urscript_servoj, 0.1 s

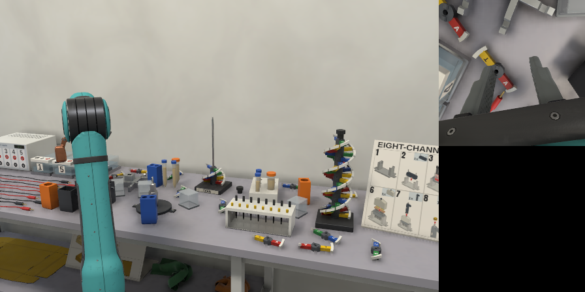R joints -57 9 93 -10 72 -92, 483 574 99, 20 -1 -98, -47 -88 -8, 43. Base. Camera -493 -777 590, 78 57 -25, 58 -81 -1
servoj([-0.9905, 0.1649, 1.6302, -0.1832, 1.2509, -1.6039])
rq_move(156)
set_base([0.000, 0.000, 0.0000])

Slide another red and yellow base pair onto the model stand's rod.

servoj([-1.0273, 0.2151, 1.6085, -0.2201, 1.2179, -1.8700])
set_base([0.000, 0.000, 0.0001])
